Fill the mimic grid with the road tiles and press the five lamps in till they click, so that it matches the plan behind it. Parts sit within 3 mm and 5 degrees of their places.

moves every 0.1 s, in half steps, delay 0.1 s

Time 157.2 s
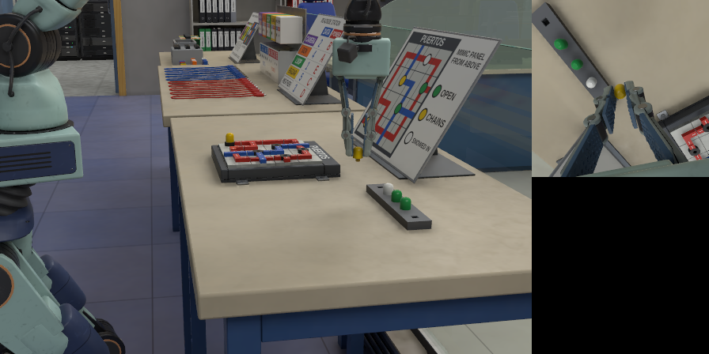C517 R541573537501600499401501514016e461468540

R441500605501484502500e464470545
R443498604501486502500e467474545
R443498604501486502500
R443500604501484502500
R443500604500484500500
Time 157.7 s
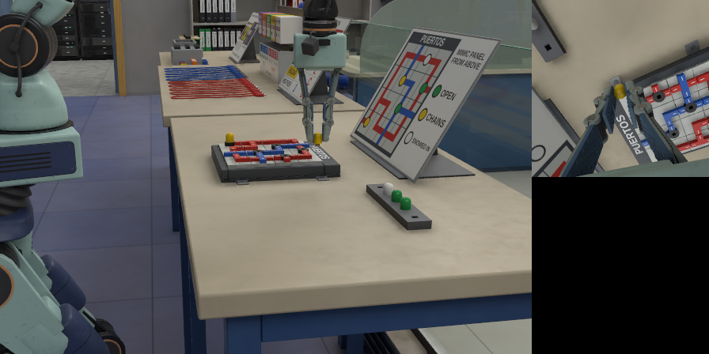C517 R526573566501600500400501500016e451459552

R443500604500486500500
R447502598501486502500
R452506589501486502500
R460514573501490502500
R470520553500494500500
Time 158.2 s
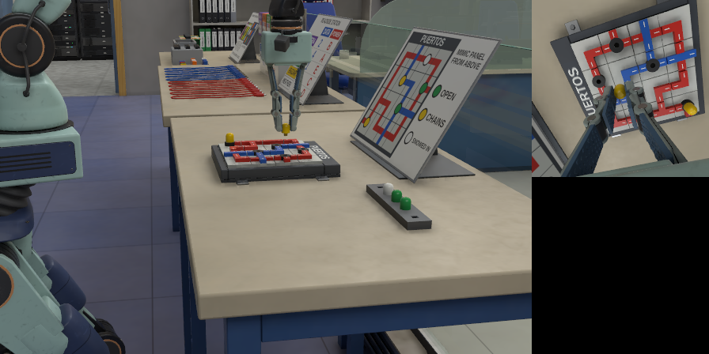C517 R512574593501600500401501486016e445456561

R481522532500496500500
R489516518
R496508508
R500502503
hold
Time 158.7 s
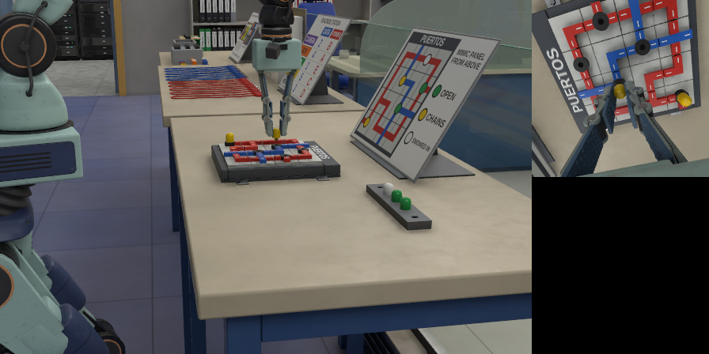C517 R508578600501600500401500484016e445457565

hold
hold
R502506499
R503512500
R503514500501500502500
R500512500
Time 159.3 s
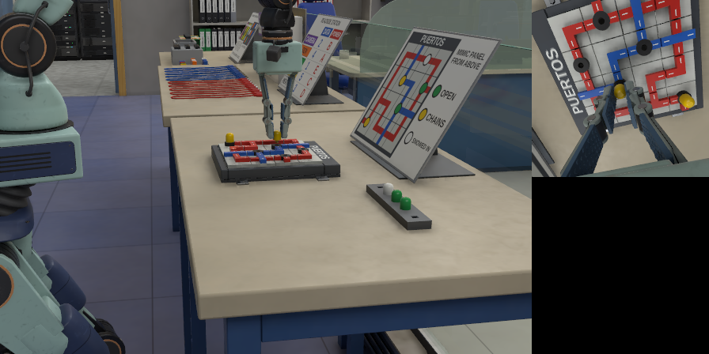C517 R509579600500600500401500484016e446458565

R499512498
R497512500
R498514501
hold
hold
R497504500
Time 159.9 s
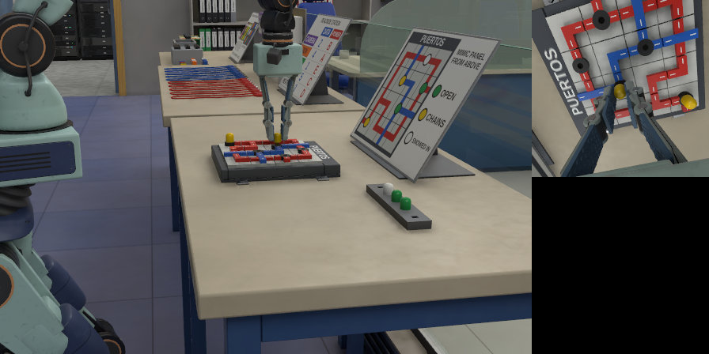C517 R509580600500600501401501484016e447458565

R497496500
R500490500
R500486500
hold
hold
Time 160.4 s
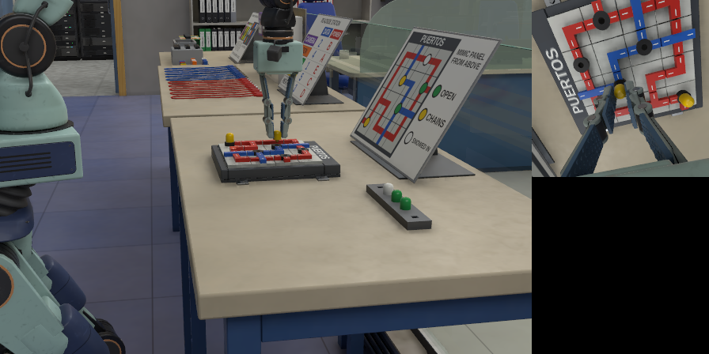C517 R508578600500600501401500484016e446458565

hold
R500504500
R500510500
R500512500
R500512500
R500510500
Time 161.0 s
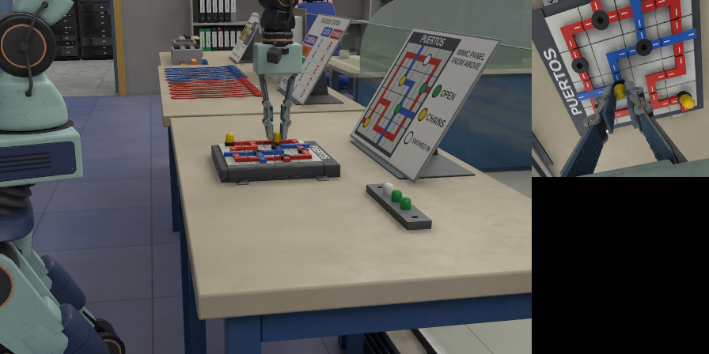C517 R508580600500600501401500484016e446458565

R500508500
R500506500
hold
hold
R500508500
R500514500
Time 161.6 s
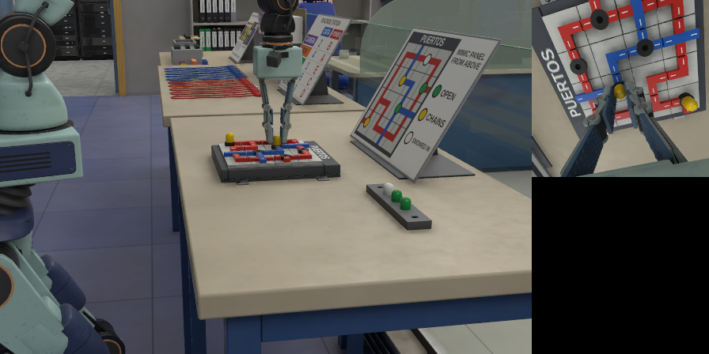C517 R508582600500600501401500484016e447459565

R500518500
R500520500
hold
hold
R500508500
R500500500
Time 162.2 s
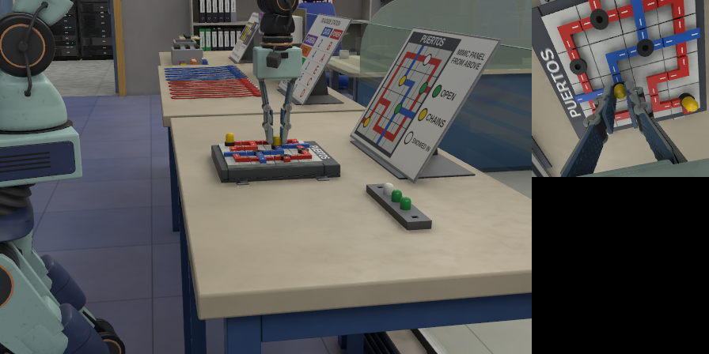C517 R508582600500600501401500484016e447459565

R500496500
R500492500
hold
hold
hold
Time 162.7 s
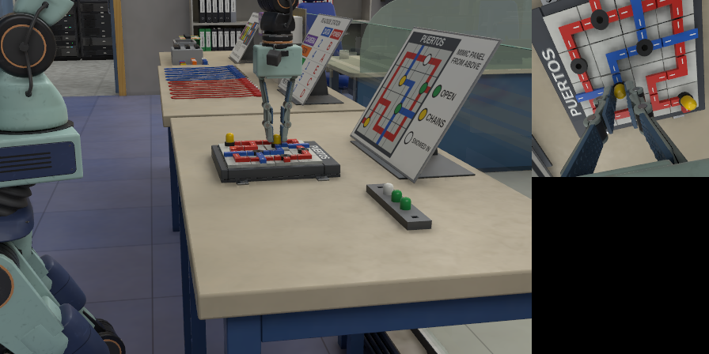C517 R508581600500600501401500484016e447459565

R500504500
R500508500
hold
R500502500500500500510
hold
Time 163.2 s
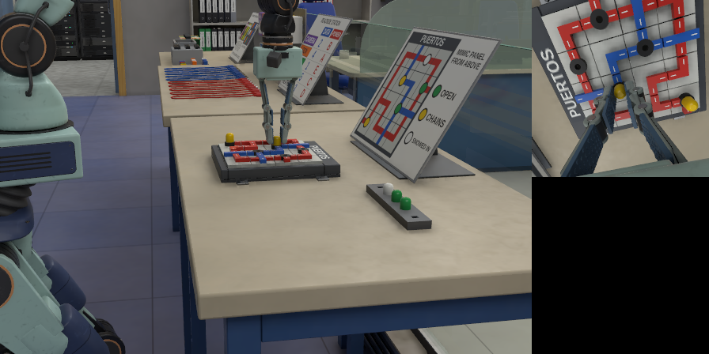C517 R508582600500600501401500484016e447459565

hold
hold
R500498500
R500484500
R502470496
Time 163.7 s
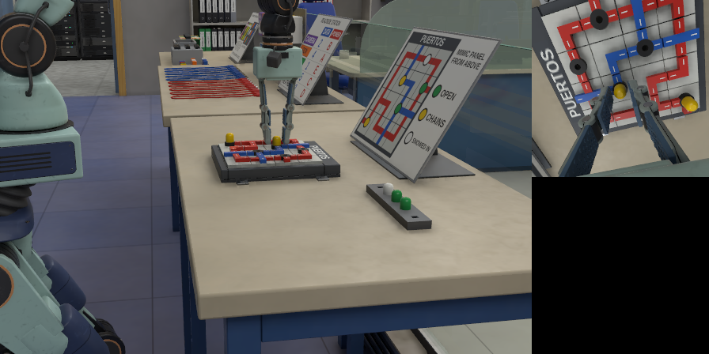C517 R508581600500600500401500484026e447459565

R514464479500502500500
R529468458500504500505
R547480429500510500500
R558492408500514500500
R565500398498516501500
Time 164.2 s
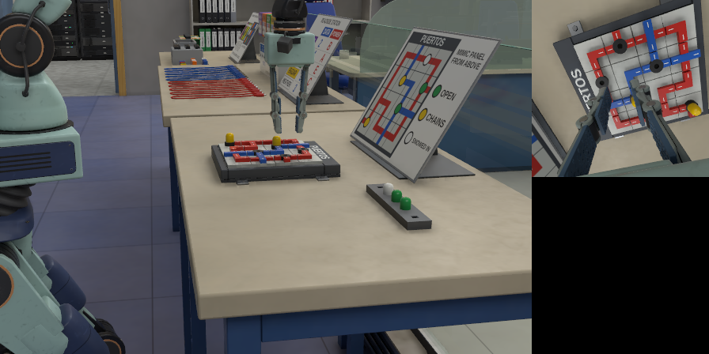C517 R516574588500600501401500490031e446457560

R569502395500518500500
R565500398500518500500
R566500395500518500500
R567500396499516498500
R567502396499516498500
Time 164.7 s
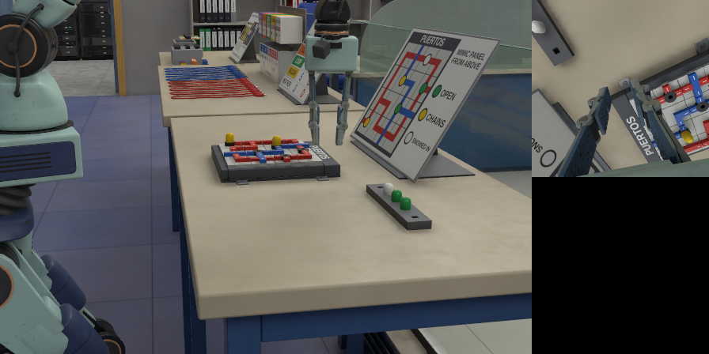C517 R534574559499600501400499506031e455462550

R567502396499516498500
R569504395500516500500
R565512403500516500500
R558522411499516498500
R547532429499512498500
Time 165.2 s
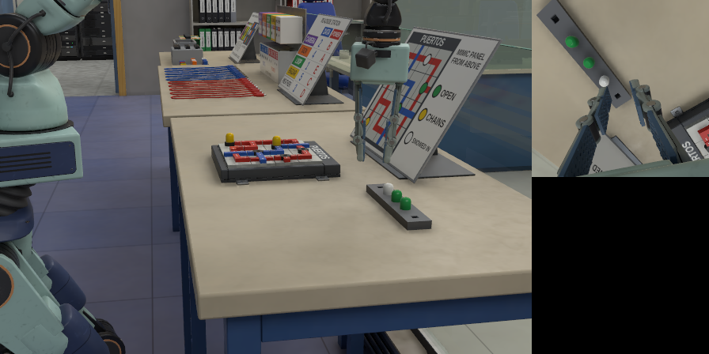C517 R551576531499600501402499521031e468475539

R533538450500508497500
R520532470500506497500
R511518484
R504508492
hold
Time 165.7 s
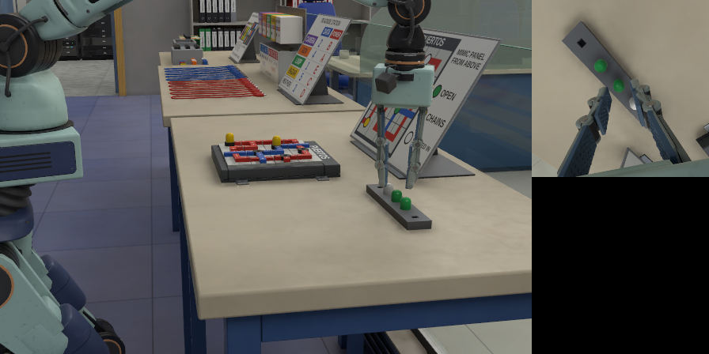C517 R557583520500600501404499527031e474487533

R500502500
hold
hold
hold
R500506500
R502514499497500500500
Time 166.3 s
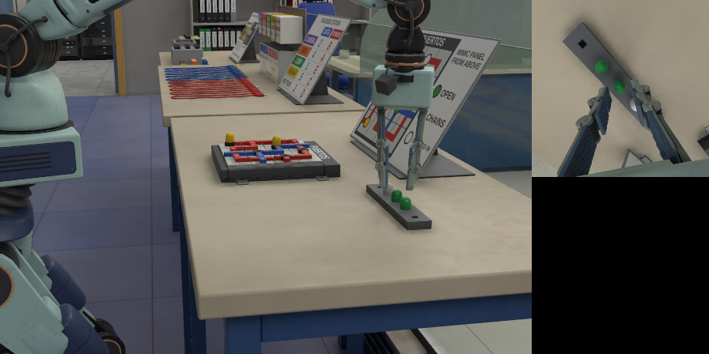C517 R557583520500600501404500527031e474487533

R502520499
R501522502500500500500
R500516500
R500508500
R500504500
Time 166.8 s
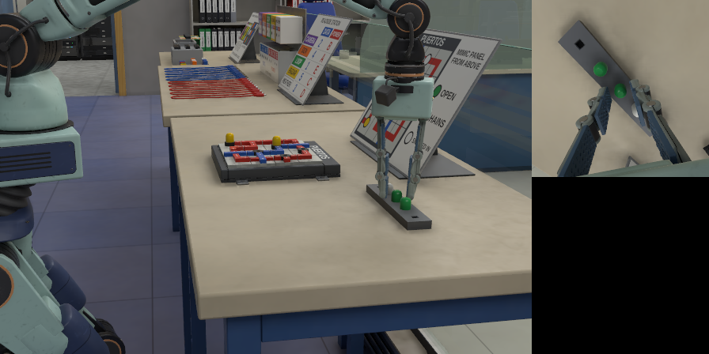C517 R558588520500600500404500527031e476489533

hold
hold
R500498500500500500477
hold
hold
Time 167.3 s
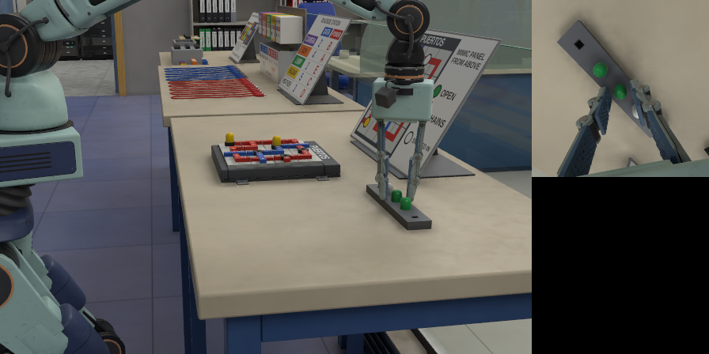C517 R558588520500600500404500527029e476489533

hold
hold
hold
hold
hold
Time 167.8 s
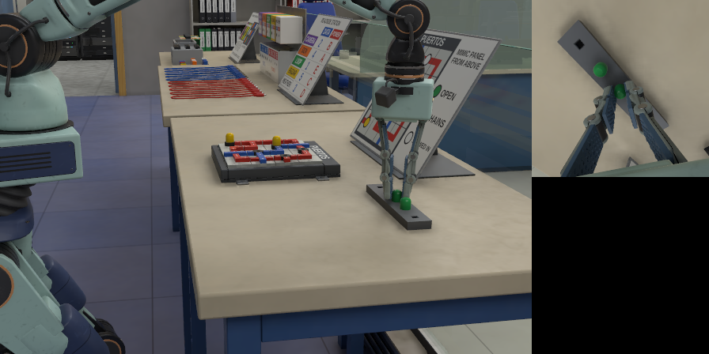C517 R558588520500600500404500527016e476489533

R500486500
R498468501
R490442510500496500500
R478430524500490500500
R456440548500486500500
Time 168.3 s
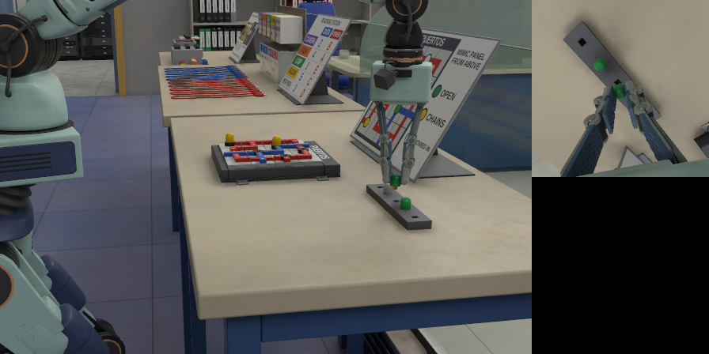C517 R556579522501600500403501525016e473485533

R435466570500486503500e450426540
R422484582500484503500
R418494587500484503500
R417500588501484502500
R417500588501484502500
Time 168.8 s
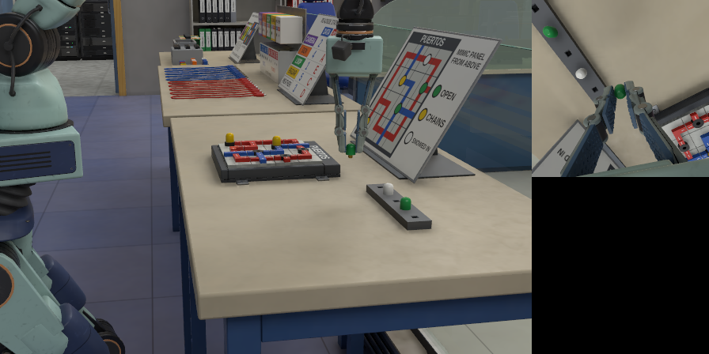C517 R538572542501600500401501511016e460466543

R417498588500484503500
R417500588500484503500
R417500588500482500500
R418500587500484500500
R422502582501484502500
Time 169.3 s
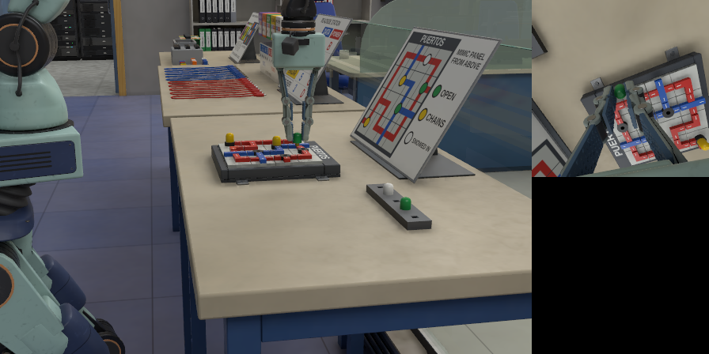C517 R515572567501600500400501494016e445454551

R430506576500486503500
R442512562500488503500
R457520545501492502500
R475520529
R486516515
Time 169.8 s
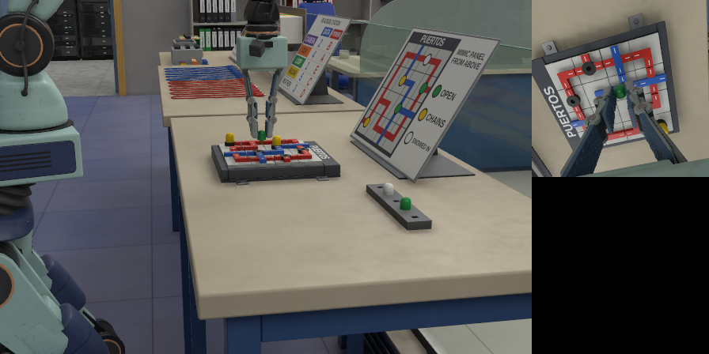C517 R499576585500600500401500484016e437450557

R492508506
R497502502500498500500
R500500500
hold
hold
hold
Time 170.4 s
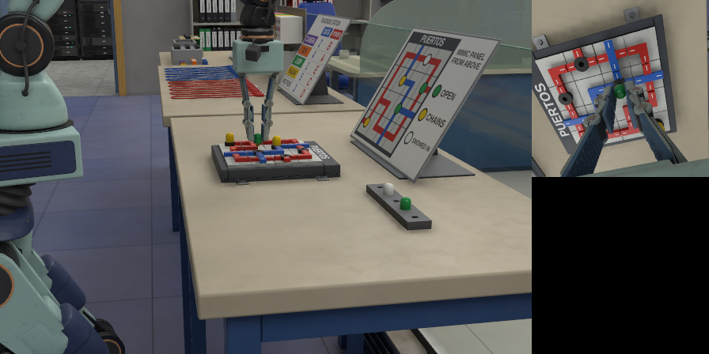C517 R498577586500600500401500483016e437451558

R502500499
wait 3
R500506500
R501512502
R501514502
R500512500
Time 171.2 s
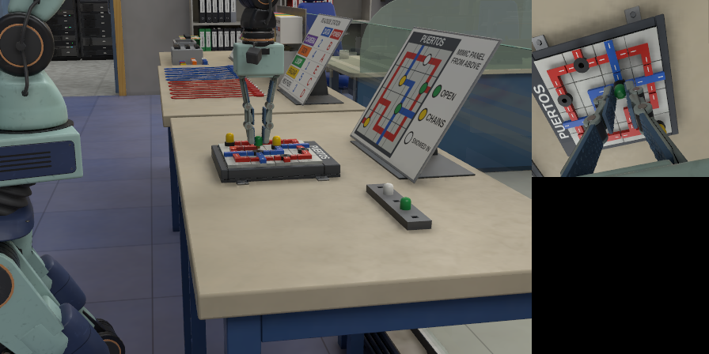C517 R499579586500600500401500483016e438451558

R500512500
R500512500
hold
hold
hold
R502508499
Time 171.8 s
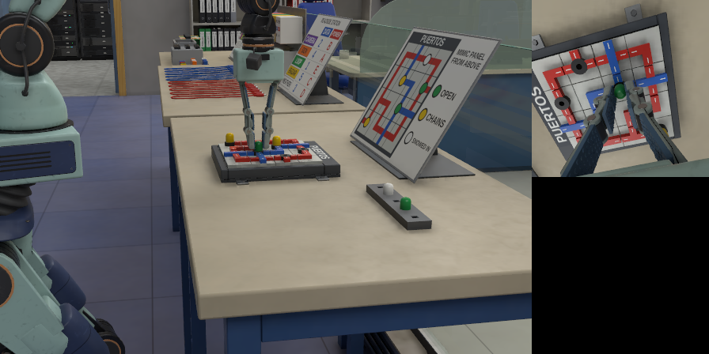C517 R498581586500600500401500483016e440452558

R502514499
R502518499
R500520500
hold
R502516499
R502508499
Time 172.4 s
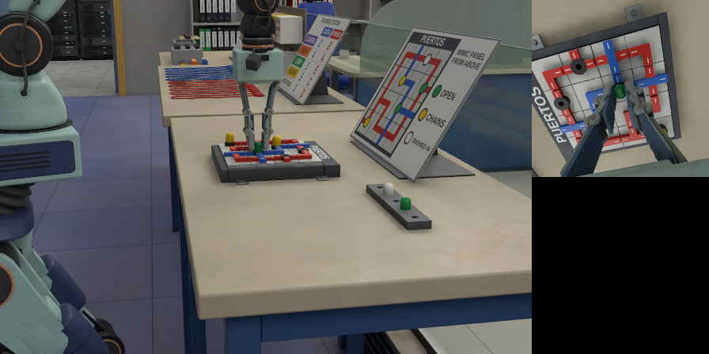C517 R498582586500600500401500483016e440452558

R502500499
R502494499
R502492499
hold
hold
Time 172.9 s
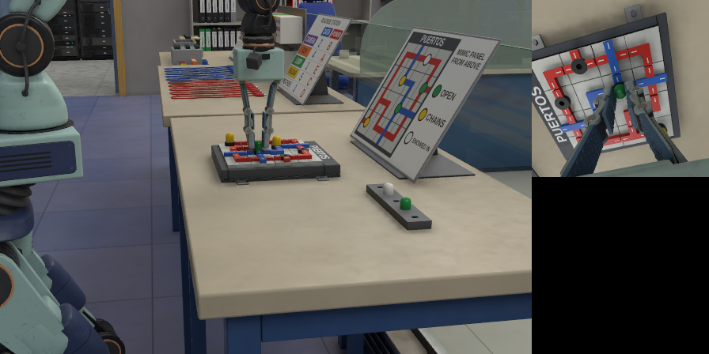C517 R498581586500600500401500483016e440452558

hold
R500504500
R500508500
R502508499
R502504499500500500511
hold
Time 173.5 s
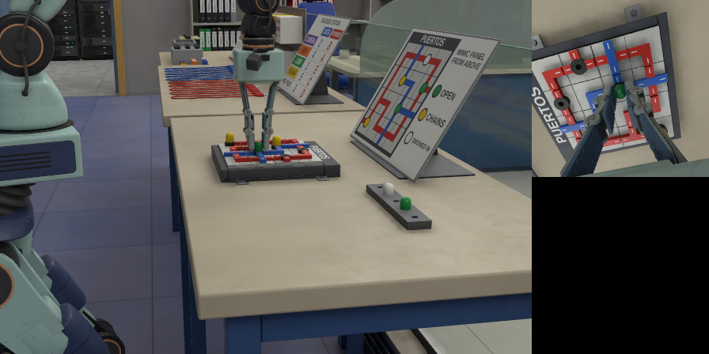C517 R498582586500600500401500483016e440452558

hold
hold
R498498501
R498484501
R503470498
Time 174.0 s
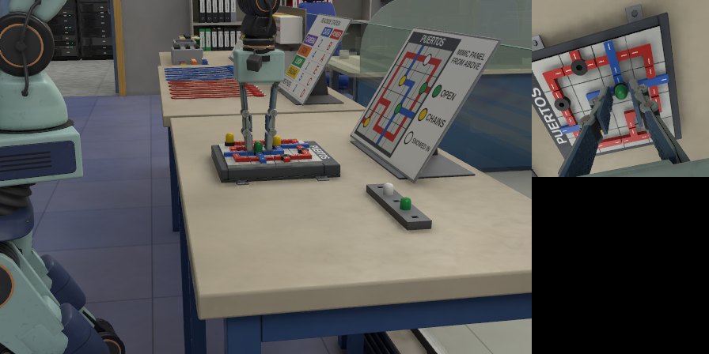C517 R499582586500600500401500483027e440452558

R518464484500502500500
R536468468500506500505
R560480444500510500500
R580492427500514500500
R588500418501516502500
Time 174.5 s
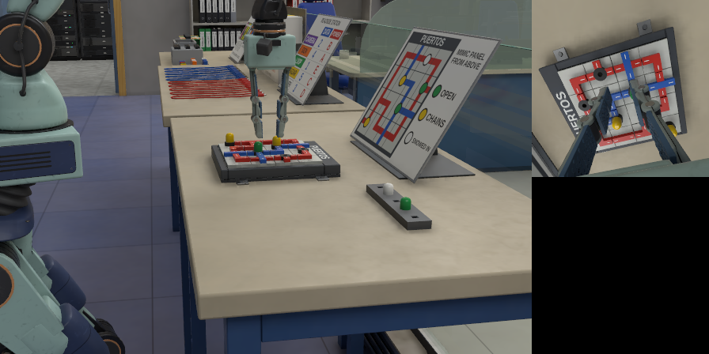C517 R506574579501600500401501487033e440451555

R593500414500516500500
R593500414500516500500
R590502417500516500500
R592502415499516498500
R590504417499516498500
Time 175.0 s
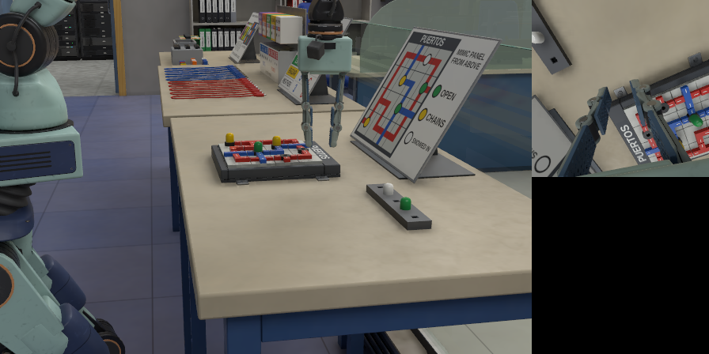C517 R531574555499600500400499503032e455461547

R585512420500516497500
R580522427500514497500
R562532443499512498500
R545540461499508498500
R527532477
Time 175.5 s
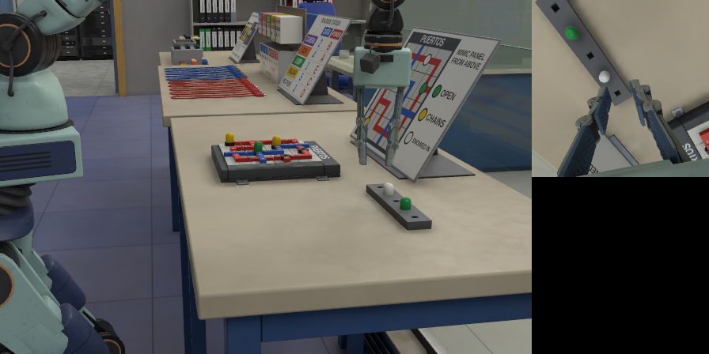C517 R552578534499600500401499516032e470479539

R515520486500502497500
R506508495
hold
R500500503499500498500
hold
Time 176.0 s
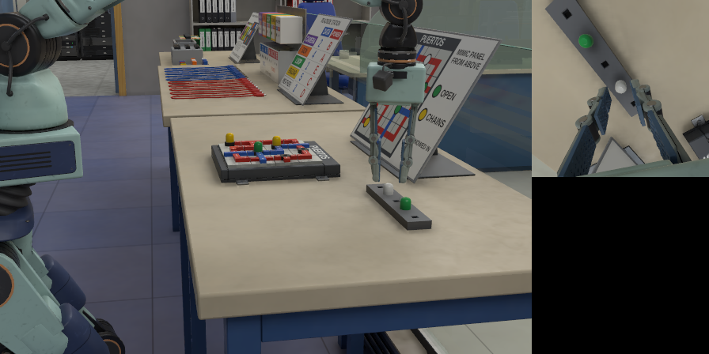C517 R556583530500600501402500518032e474484537

R500500500
hold
R500508500
R500514500
R500520500
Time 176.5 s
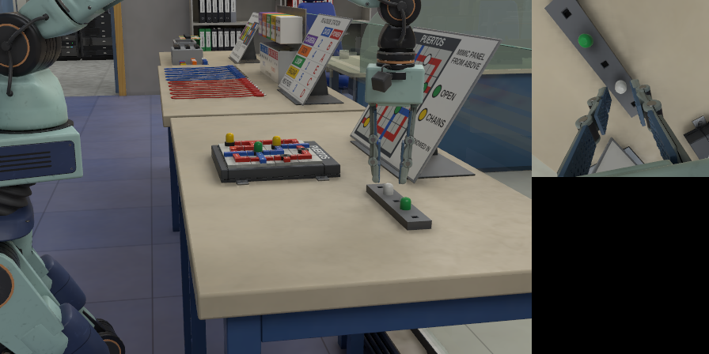C517 R556584530500600500402500518032e473484537

R500522500
R500518500
R500510500
hold
hold
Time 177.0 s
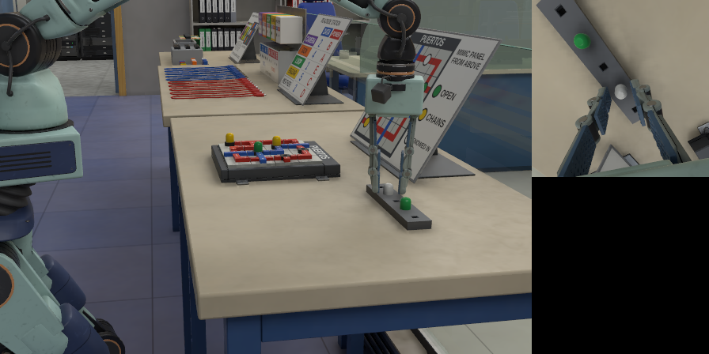C517 R556588530500600500402500518032e474486537

R501500502500500500476
hold
hold
hold
hold
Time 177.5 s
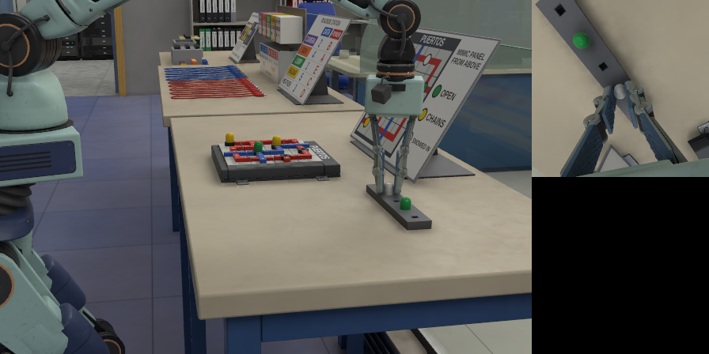C517 R556588531500600500402500518017e475486537

hold
hold
hold
R500486500
R498470501
R494448509500496500500
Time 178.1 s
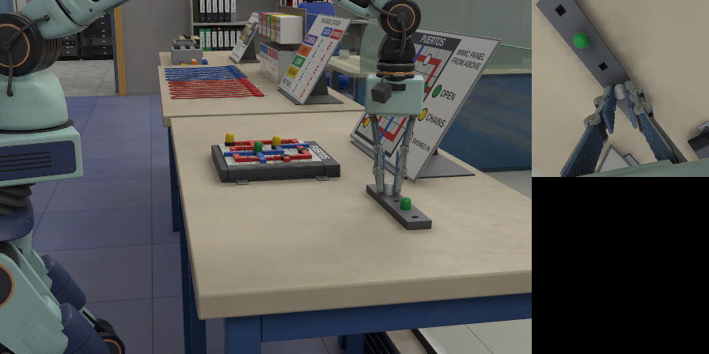C517 R556587531500600500402500518016e474486537

R486434521500492500500
R472440546498490501500e469454529
R458460570498486501500e465452539
R448482590500484503500
R441494595501484502500
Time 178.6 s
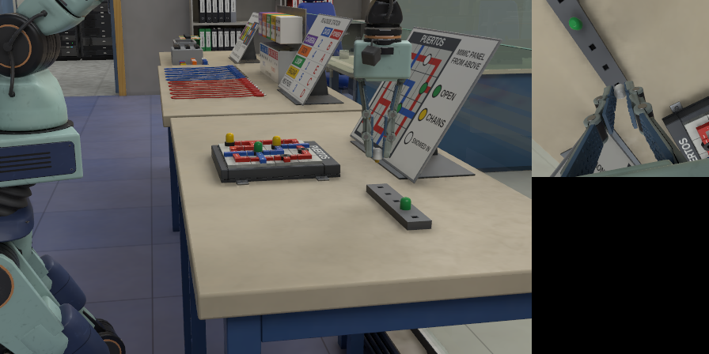C517 R550573540501600500401501510016e467475543

R441500595501484502500
R441500598501484502500
R443498596498486501500
R443500596500484500500
R445504592501484502500
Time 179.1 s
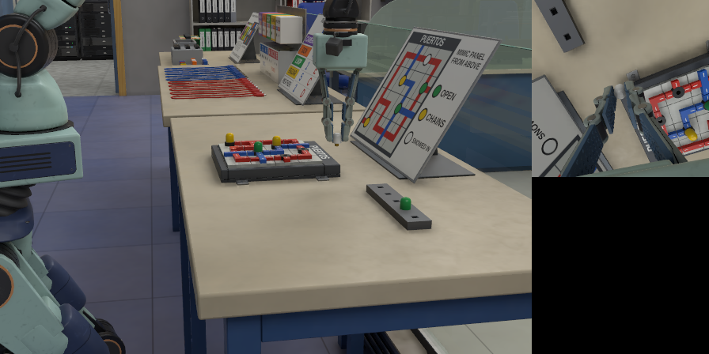C517 R535573567500600500400500496016e457464553

R450508580501486502500
R461514565500490500500
R471520547500494500500
R482520529
R491514514501498502500
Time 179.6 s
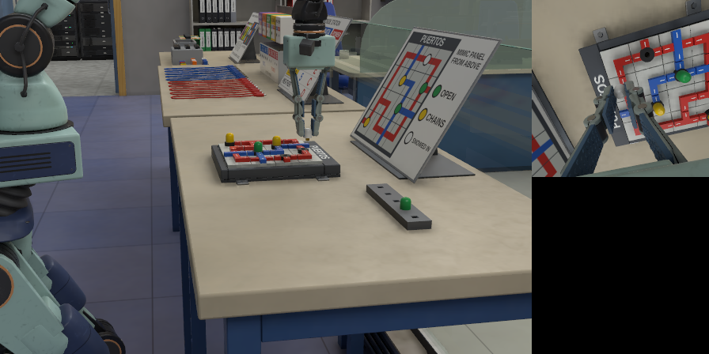C517 R523576588500600499401500485016e452462560

R496506505
hold
hold
hold
R501506502
R501512502
